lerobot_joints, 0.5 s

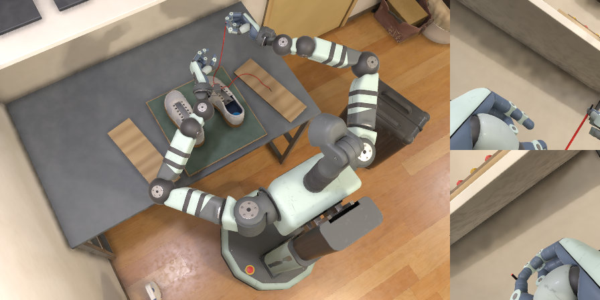R joints 114 41 86 97 17 21 15, 636 -33 1210, 36 93 -5, 93 -36 7, 0, tips 14 36 91, 16 45 92, 6 38 53, -8 36 47. L joints 74 45 123 114 14 38 -17, 596 45 1153, 43 -90 -2, -89 -42 -20, 9, tips 13 -24 105, 13 -55 106, 5 -37 62, -8 -34 55. Torso joints 641. Base. Camera -35 455 2260, 26 -23 -94, -52 -85 6
{"right_j1.pos": 113.6, "right_j2.pos": 41.3, "right_j3.pos": 85.6, "right_j4.pos": 97.3, "right_j5.pos": 16.6, "right_j6.pos": 20.7, "right_j7.pos": 15.3, "right_grip.pos": 0, "right_thumb_x.pos": 14.0, "right_thumb_y.pos": 35.7, "right_thumb_z.pos": 91.4, "right_index_x.pos": 15.5, "right_index_y.pos": 45.4, "right_index_z.pos": 92.5, "right_middle_x.pos": 5.6, "right_middle_y.pos": 37.6, "right_middle_z.pos": 53.0, "right_ring_x.pos": -8.3, "right_ring_y.pos": 35.8, "right_ring_z.pos": 47.2, "left_j1.pos": 74.1, "left_j2.pos": 44.5, "left_j3.pos": 122.6, "left_j4.pos": 113.6, "left_j5.pos": 14.3, "left_j6.pos": 37.6, "left_j7.pos": -17.5, "left_grip.pos": 11, "left_thumb_x.pos": 12.6, "left_thumb_y.pos": -24.3, "left_thumb_z.pos": 104.6, "left_index_x.pos": 13.1, "left_index_y.pos": -54.8, "left_index_z.pos": 105.8, "left_middle_x.pos": 5.1, "left_middle_y.pos": -36.6, "left_middle_z.pos": 62.4, "left_ring_x.pos": -8.3, "left_ring_y.pos": -33.6, "left_ring_z.pos": 55.1, "t1.pos": 640.6, "forward.pos": 0.0, "left.pos": 0.0, "turn_left.pos": 0.0}

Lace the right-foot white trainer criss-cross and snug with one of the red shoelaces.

{"right_j1.pos": 118.8, "right_j2.pos": 36.3, "right_j3.pos": 88.9, "right_j4.pos": 95.2, "right_j5.pos": 26.6, "right_j6.pos": 24.2, "right_j7.pos": 26.8, "right_grip.pos": 0, "right_thumb_x.pos": 15.2, "right_thumb_y.pos": 42.6, "right_thumb_z.pos": 87.4, "right_index_x.pos": 16.5, "right_index_y.pos": 38.3, "right_index_z.pos": 88.3, "right_middle_x.pos": 5.6, "right_middle_y.pos": 37.1, "right_middle_z.pos": 53.3, "right_ring_x.pos": -8.3, "right_ring_y.pos": 35.1, "right_ring_z.pos": 47.7, "left_j1.pos": 78.1, "left_j2.pos": 33.9, "left_j3.pos": 124.6, "left_j4.pos": 112.0, "left_j5.pos": 19.8, "left_j6.pos": 55.5, "left_j7.pos": -5.0, "left_grip.pos": 11, "left_thumb_x.pos": 12.6, "left_thumb_y.pos": -24.4, "left_thumb_z.pos": 104.5, "left_index_x.pos": 13.0, "left_index_y.pos": -54.6, "left_index_z.pos": 105.8, "left_middle_x.pos": 5.0, "left_middle_y.pos": -36.7, "left_middle_z.pos": 62.5, "left_ring_x.pos": -8.2, "left_ring_y.pos": -33.6, "left_ring_z.pos": 55.2, "t1.pos": 640.6, "forward.pos": -0.1, "left.pos": 0.0, "turn_left.pos": 0.0}
